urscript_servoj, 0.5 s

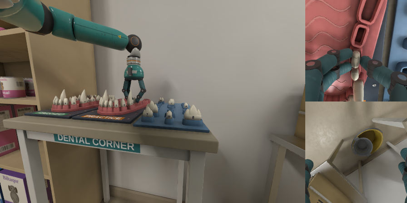R joints 142 58 -79 102 121 -98 -13, 433 -72 196, 0 0 -100, 0 100 0, 126, tips 0 -75 146, 12 74 147, -12 74 147. L joints 120 111 -94 110 -76 84 -38, 422 455 33, -1 0 -100, 49 -87 0, 10, tips 0 14 146, 12 -13 147, -12 -14 147. Torso joints 378. Base. Head 46 8. Camera 159 66 89, 69 71 -14, 72 -70 0
servoj([2.4831, 1.0165, -1.3718, 1.7738, 2.1097, -1.7050, -0.2295]) # right
rq_move(0) # right
set_thumb([0.000, -0.075, 0.146]) # right
set_index([0.012, 0.074, 0.147]) # right
set_middle([-0.012, 0.074, 0.147]) # right
servoj([2.0898, 1.9427, -1.6438, 1.9148, -1.3238, 1.4657, -0.6628]) # left
rq_move(234) # left
set_thumb([0.000, 0.014, 0.146]) # left
set_index([0.012, -0.013, 0.147]) # left
set_middle([-0.012, -0.014, 0.147]) # left
set_torso([0.378])
set_base([0.000, 0.000, 0.0000])
set_head([0.7996, 0.1447])

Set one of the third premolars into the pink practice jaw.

servoj([2.1253, 1.9486, -1.5808, 1.9034, -1.2946, 1.5606, -0.6775]) # left
rq_move(196) # left
set_thumb([0.000, 0.023, 0.146]) # left
set_index([0.012, -0.022, 0.147]) # left
set_middle([-0.012, -0.022, 0.147]) # left
